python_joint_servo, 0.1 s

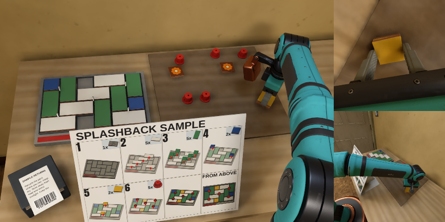R joints 33 11 99 0 69 -73, 643 -376 38, 0 0 -100, -64 77 0, 49. Base. Camera 111 231 884, 54 -24 -81, -32 -95 6
arm.servo_j([0.574, 0.197, 1.731, 0.003, 1.212, -1.273])
arm.gripper.move(0.049)
base.move(0.000, 0.000, 0.000)

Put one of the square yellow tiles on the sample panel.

arm.servo_j([0.574, 0.195, 1.722, 0.003, 1.225, -1.273])
arm.gripper.move(0.040)
